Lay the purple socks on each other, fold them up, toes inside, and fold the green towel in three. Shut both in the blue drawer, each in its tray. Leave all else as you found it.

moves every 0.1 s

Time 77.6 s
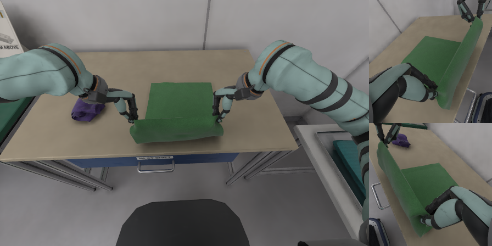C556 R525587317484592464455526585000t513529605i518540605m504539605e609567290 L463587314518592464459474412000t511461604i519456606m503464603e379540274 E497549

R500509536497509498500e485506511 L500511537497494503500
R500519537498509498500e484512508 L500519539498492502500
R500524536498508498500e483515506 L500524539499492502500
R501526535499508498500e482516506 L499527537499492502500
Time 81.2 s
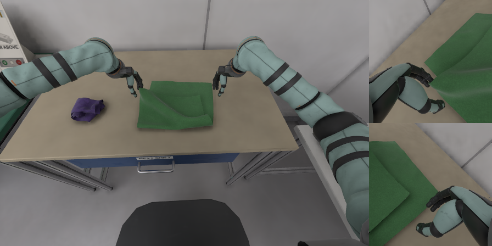C556 R534605362487596476481521596036t513515604i518563605m503564605e594575297 L453605360514596477485479403039t513485604i518434605m504433605e395553290 E497549

L500498499i499506500m500502501
Li499505500m500502501
Li499504500
Li499503500
hold
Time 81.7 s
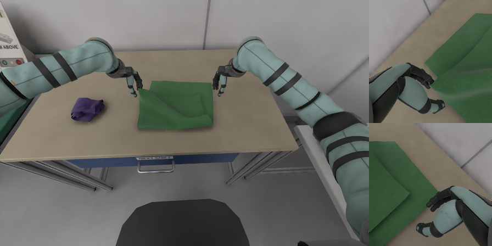C556 R534605362487596476481521596036t513515604i518563605m503564605e594575297 L453605360514596477485479403035t513485604i518438606m503437606e395553290 E497549

hold
R491500500503501498500t500504500i500496500m500496500
R480503501507502496500t500506500i500497500m500499500 Li499501500m500499500
R468506502511502494500t500501500i500499500m500499500
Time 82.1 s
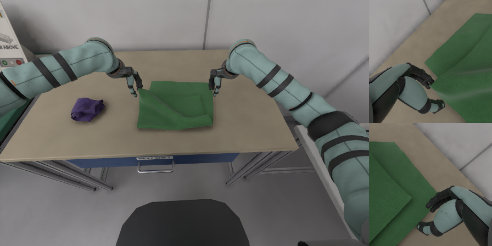C556 R528606363491598483484515598030t513518604i518561605m503562605e591575298 L453605360514596477485479403035t513485604i518438606m503437606e395553290 E497549

R460509503513503492500t500502500i500499500m500499500
R461512503512503493500t501510498i500493499m500495499 Li499500499
R469514502510502495500t500500501i500499500m500500501 Li500500499
R482517500506501497500t501508499i500495499m500498500
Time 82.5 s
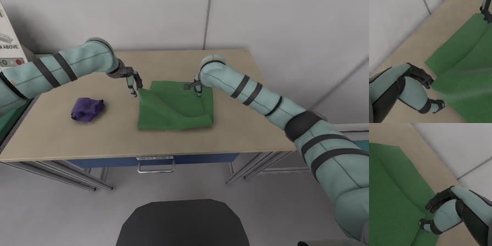C556 R514613365500600499488501599024t513522604i518557605m503560605e580579301 L453605360514596477485479403035t513485604i517437605m503436605e396553290 E497549

R492518500t499496501i500503501m500500501 Lm501499500
R497515499501500500500
R499510499 Lm501499499
R499504499i500501500 Li499500500
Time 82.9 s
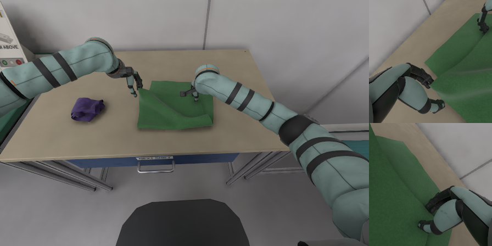C556 R512619365500600500488500599027t512520604i518559606m503559605e577583300 L453605360514596477485479403036t513485604i518437605m504436605e395553290 E497549

Rt500499500 Li499499500
Lm501500500
Rt501499500
Rt501498500
Rt501502500i500497500m500497500 Lt500497500i500502500m500502500
Rt500504500i500495500m500495500 Lt500495500i500504500m500504500
Rm500494500 Lm500504500
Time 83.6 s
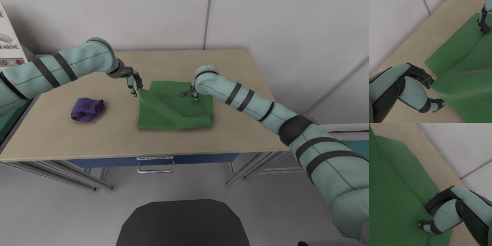C556 R512619365500600500488500599022t513521604i518556605m503556606e577583300 L453605360514596477485479403031t513482604i518439605m504438605e396553290 E497549

Rt500504500i500495500m500494500 Lt500496500i500504500m500504500
Rt500504500i500495500m500494500 Lt500496500i500504500m500504500
Ri500495500m500494500 Lt500496500m500504500
Rt500504500i500494500m500494500 Lt500496500i500503500m500504500
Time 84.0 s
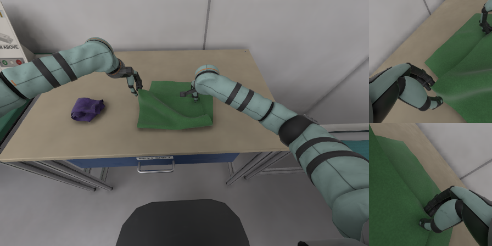C556 R512619365500600500488500599013t513524604i518551606m503549606e577583300 L453605361514596477485479403023t513478605i518443605m503442605e396553290 E497549

Rt500504500i500494500m500494500 Lt500496500i500503500m500504500
Rt500505500i500494500m500494500 Lt500496500i500503500m500505500
Rt500505500i500494500m500494500 Lt500496500i500503500m500505500
Rt500506500i500493499m500493499 Lt500496500i500503500m500505500
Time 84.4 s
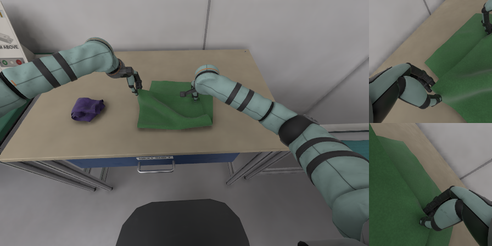C556 R512619365500600500488500599005t513527605i518545606m503543606e577583300 L453605361514596477485479403014t513473605i518447605m503447605e396553291 E497549

Rt500507499i500493498m500494499 Lt500496500i500503501m500505500
Rt500506499m500497498 Lt500496500i500503501m500505500
Rt501514496i499492497m501494497 Lt500495500i500504500m500505500
Rt502522492i498487495m501491495 Lt500495500i500506500m500506500
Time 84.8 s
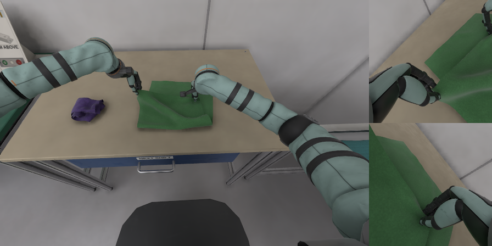C556 R512619365500600500488500599002t512527605i518542605m503542607e577583300 L453605361514596477485479403005t513469605i518451605m503452606e396553291 E497549

Rt503529488i498483492m501488494 Lt500495500i500506500m500506500
Lt500495500i499506500m500506500
Ri496484492 Lt500494500i499507499m500506500
Rt503529487m500488493 Lt500492499i499508498m500507499
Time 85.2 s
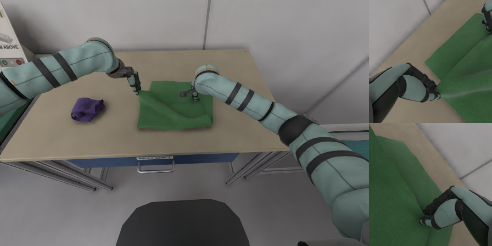C556 R512619365500600500488500599001t513528605i518541605m505542607e577583300 L453605361514596477485479403000t513468606i518454607m503457606e396553290 E497549

Ri498483491 Lt500490498m501503499
Lt501482494i499514495m501506497
Lt503471488i497520491m501508495
Lt503469486i497522489m501509495
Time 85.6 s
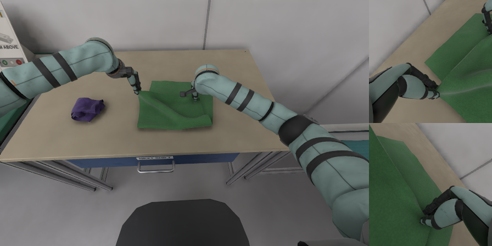C556 R512619365500600500488500599001t512528605i518541605m503542607e577583300 L453605361514596477485479403000t513464606i520456606m505465603e396553291 E497549

Li495521490
hold
hold
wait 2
R501498499 L501498499
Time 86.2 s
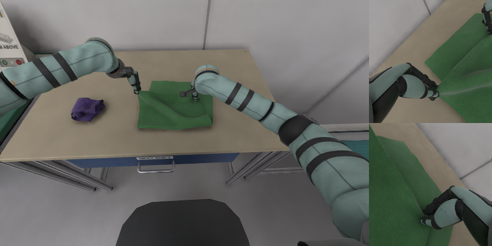C556 R512619365500600500488500599001t512528605i518541605m503542607e577583300 L453605361514596477485479403000t513464605i519456606m504466603e396553291 E497549

R502495499 L502497499
R503490499 L504497498
R504481498 L506496497
R505475497 L508494497
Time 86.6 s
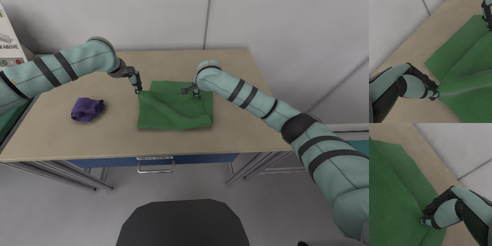C556 R513613365500600500488500599001t512528605i518541605m503542607e578581300 L455604360514596477485479403000t513464605i519456606m504466603e396553291 E497549

R505477497 L507494497
R504484498 L505495498
R502491499 L503497499
hold
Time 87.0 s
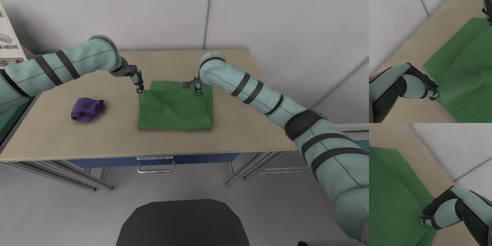C556 R515608365500600500488500599001t512528605i518541605m503542607e579579301 L457603360514596477485479403000t513464605i519456606m504466603e397552292 E497549

hold
hold
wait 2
R504491493498500501500 L501493495
R508483486496500503500 L503487490501501499500
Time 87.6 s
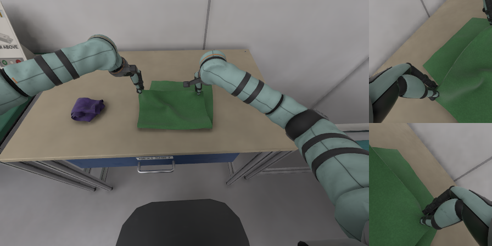C556 R515607363500600499488501599001t512528605i518541605m503542607e580578301 L457602359514596477485479403000t513464605i519456606m504466603e396551291 E497549

R513473478494499506500 L505479485501503498500
R517466472492498508500 L505472481501504498500
R519463468490498508500 L505470478501504499500
R519464465489497508500 L505471476500505498500
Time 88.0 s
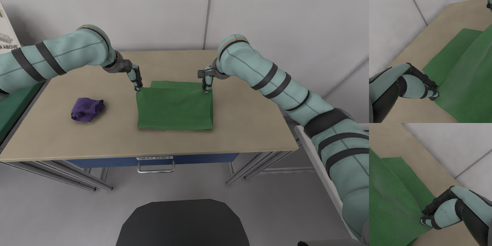C556 R521594352489599488486510598001t512528605i518541605m503542607e591573299 L459592352515596479479482404000t513464605i519456606m504466603e392546288 E497549

R514469461490495507500 L503475469498507498500
R509476457490492505500 L501480462496509498500
R504483452491490503500e519489491 L498485455494510498500
R501488450491489502500e515493492 L496489451493511498500
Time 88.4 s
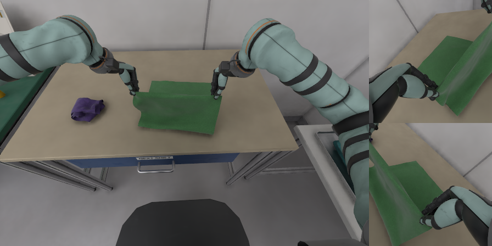C556 R525584333483595474474521594001t513528605i518542605m503542607e601567295 L460584336515595473467479408000t513463605i519456606m504466603e385541281 E497549

R500493451493488502500e513497491 L496493451493513499500
R500498455494487502500e512501491 L496498455494513499500
R501503460496486502500e509505490 L497503460496513498500
R501506465497487502500e507509490 L497506465497513498500
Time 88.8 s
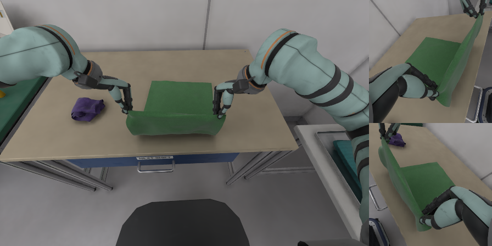C556 R524583314486592464456526586000t514529605i518542605m503541606e607567292 L459583316512592464450474417000t513463605i520455606m504466603e379539273 E497549

R500505473498490501500e504509493 L498505473498511499500
R501503481499493500500 L498504482498507500500
R501501490499496500500 L498502491499504500500
R502500497499498500500 L498500497
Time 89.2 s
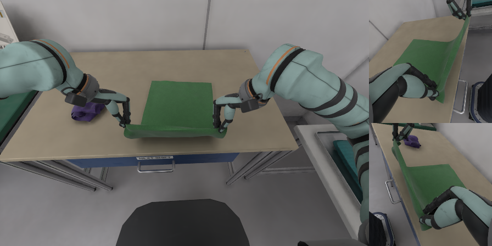C556 R524585305489592462447527580000t514529605i518542606m503541606e608569290 L459585308509592461441473424000t513462605i520455606m504466603e377540270 E497549

hold
R502499499
hold
hold
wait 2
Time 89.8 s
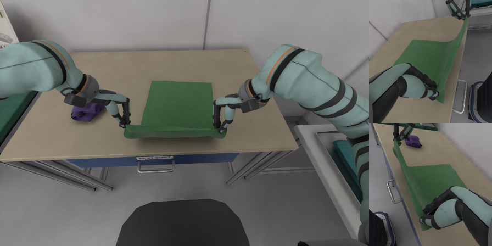C556 R524585305489591461447528580000t514529605i518542606m503541606e608569289 L459585307509591460441473424000t513462605i520455606m504466603e377540270 E497549

R502498506500503500500 L498498506500497500500
R502497513500506500500 L498497514500494500500
R503500523500509500500 L499500525500491501500
R504505532500512499500e494505503 L500505534500489501500
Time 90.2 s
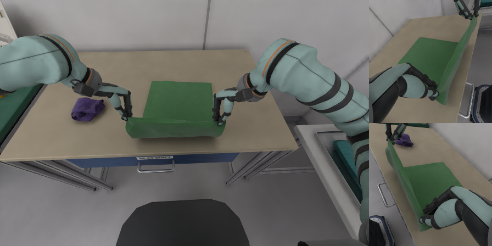C556 R524585313485591462455528585000t514529605i518542606m503541606e607569290 L459585316512591461449472419000t513462605i520455606m504466603e378540273 E497549

R504513538500512499500 L500513540500489501500
R503520539499511499500 L500521542499489502500
R503525539499511498500 L500526542499490503500
R503528539500510497500e483519503 L500528541500490503500
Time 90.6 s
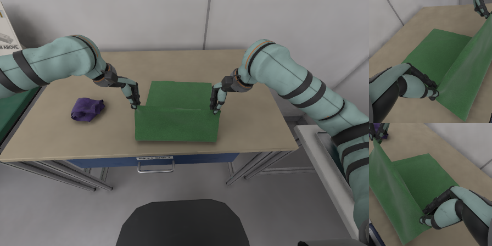C556 R525595330481591462471531590000t514529605i518542605m503541606e603573292 L460595334516590460462469413000t513462605i520455606m504466603e385546282 E497549

R503530538500509497500e480520504 L501530540500490503500
R502531537499509497500 L501531539500491503500
R502530532499507497500 L500530534500493503500
R502527526500505498500 L500526528500495503500
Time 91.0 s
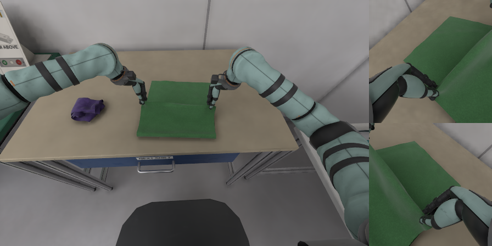C556 R525606344480590462481535592000t513529605i518542605m503541606e594580294 L460607348517590460473466410000t513462605i519455606m504466603e395554290 E497549

R502520517501504499500 L500519518501497502500
R501512508501502499500 L500512509
R501505503 L499505503
hold
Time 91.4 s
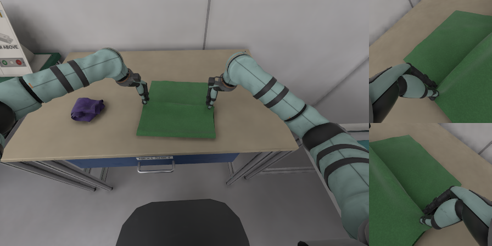C556 R526613349480590462484535592000t513529605i518542605m503541606e591583294 L461613354517590461476466409000t513462605i519455606m504466603e399557292 E497549

hold
R501499499
Lt501484494i498508497m500494501
Lt499503500i498494501
Lm500494501
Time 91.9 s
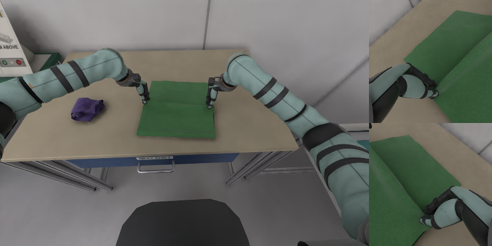C556 R526613349480591463484535593000t513529605i518542605m503541606e591583294 L460613354517591461476466409000t513462605i519450607m504463602e399557292 E497549

Lt499503499i498494500m500492502
Lt498503499i499494501m500492503
Lt498505499i499494500
Lt497508500i500494500
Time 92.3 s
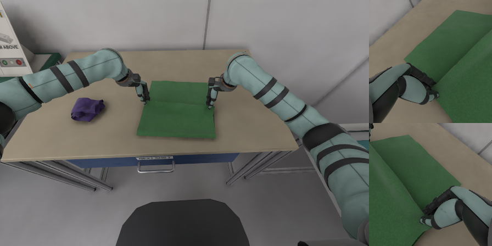C556 R526613349480591463484535593000t513529605i518542605m503541606e591583294 L460613354517591461476466409005t512466604i517442609m504456605e399558292 E497549

Lt498510500i500494500
Lt498512500i500494500
Lt498512500
Lt498509500i500494500
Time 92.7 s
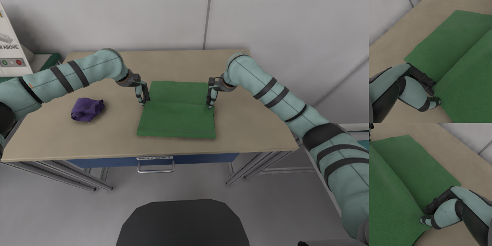C556 R526613349480591463484535593000t513529605i518542605m503541606e591583294 L460613354517591461476466409019t509479604i517440609m504455605e399558292 E497549

hold
Li500494500
Li500494500
Li500494500
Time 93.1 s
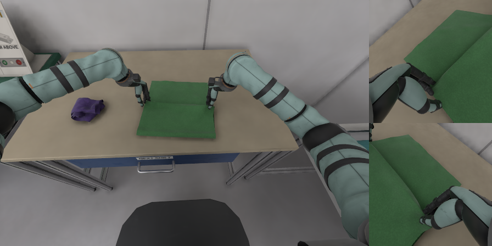C556 R526613349480591463484535593000t513529605i518542605m503541606e591583294 L460613354517591461476466409024t508483604i517436609m504455605e399558292 E497549

Li500494500
Li500494500
Li500494500
Li501494499
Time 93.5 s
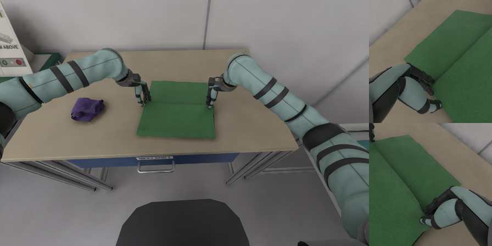C556 R526613349480591463484535593000t513529605i518542605m503541606e591583294 L460613354517591461476466409028t508483604i517429608m504455605e399558292 E497549

Li501494499
Li501494499
Li500495499
hold
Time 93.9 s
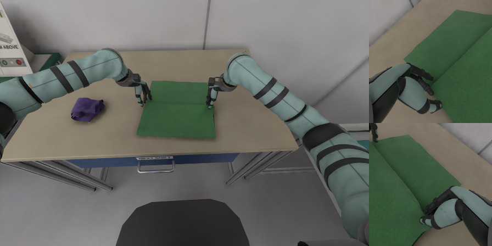C556 R526613349480591463484535593000t513529605i518542605m503541606e591583294 L460613354517591461476466409031t508483604i518423607m504455605e399558292 E497549

L499498500
L497498502i500500499
L494498505i500501500
L491498507i500502500
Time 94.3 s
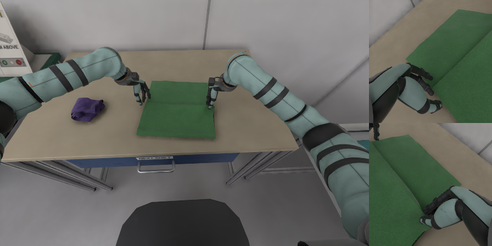C556 R526613349480591463484535593000t513529605i518542605m503541606e591583294 L458613356517591461476466409031t508483604i518423607m504455605e400558293 E497549

L491497507i500504500
L492497505i500503500
L495498503i500503500
Li500503500
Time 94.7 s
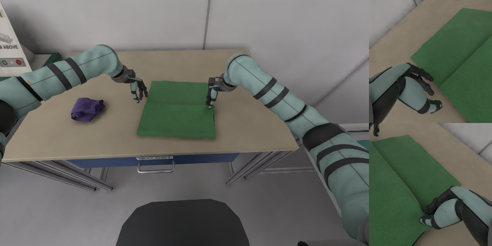C556 R526613349480591463484535593000t513529605i518542605m503541606e591583294 L455613358517591461476466409030t508483604i518426607m504455605e400558293 E497549

hold
Li500502499
L500498499i500502499
Rt502525490i498486493m501491495 Lt504499501i500497499m500485500
Rt500510496i500500499m500504499 Lt504499500i500502499
Rt499493499i500516501m500516499 Lt504499500i500507499
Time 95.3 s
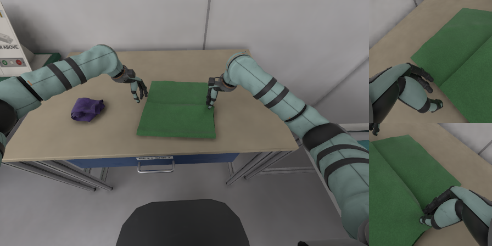C556 R526613349480591463484535593001t514529605i518542605m505543607e591583294 L455613358517591461476466409033t511483605i518428606m504445606e400558293 E497549

Rt499486500i500519501m499519500 Li500511500
Rt499483500i499520499m499516499 Lt501496499i500499500m500499499
Rt500489500i499512499m500511499 Lt501500500i500501500m500499500
Ri500505499m500505499 Li500501500
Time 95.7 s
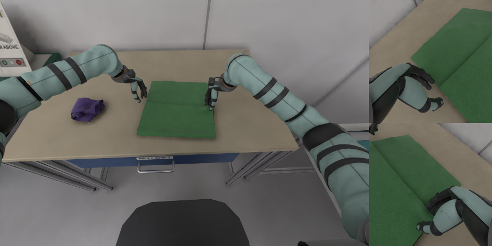C556 R526613349480591463484535593034t513515605i518563605m503562605e591583294 L455613358517591461476466409030t513480604i518434605m504440605e400558293 E497549

Rt500500499i500501500m500502500 Lt500497500i500507500m500501500
Rt500501500 Lt500491498i500509499m500503499
Lt500501500i500503500m499500500
Lm500499500
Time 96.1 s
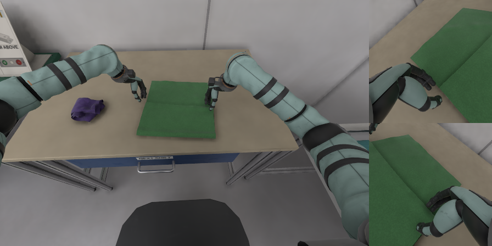C556 R526613349480591463484535593036t513515604i518564605m503564605e591583294 L455613358517591461476466409021t513476603i518442605m504441605e400558293 E497549

hold
R501498499 L500498499m500499500
R502497500 L500497500i500499500
R506495504501500500500 L498495502
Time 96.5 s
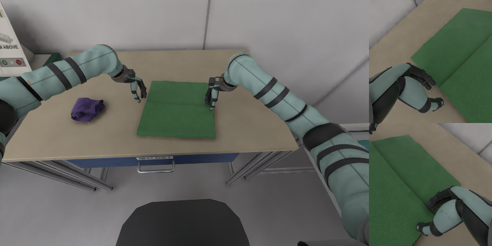C556 R526613349480591463484535593036t513515604i518564605m503564605e592583294 L455612358517591461476466409029t513481604i518440605m504440605e400558293 E497549

R512492509502500499500 L496492505502499501500
R517488513504500498500 L494488509505499502500
R519484517508501497500 L492484511508500502500
R516484517509501496500 L492484510509500503500
